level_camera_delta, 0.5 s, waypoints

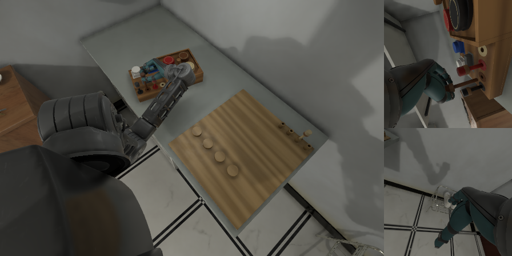R 341 574 -440, 0 100 0, 95 0 31, 96, tips 15 -12 123, 21 106 124, 4 106 125, -13 107 122. L -223 603 562, -92 34 -18, 20 3 -98, 19, tips 16 -29 124, 24 -64 126, 6 -64 125, -10 -43 57. Base. Head 72 64. Camera 1502, 0 90 44, 100 0 0

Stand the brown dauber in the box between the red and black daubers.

R500500500t500500500i500500500m500500500r500500500 L501508500501500499485t501493498i499505499m500502499r500500500 B500500500 E499500
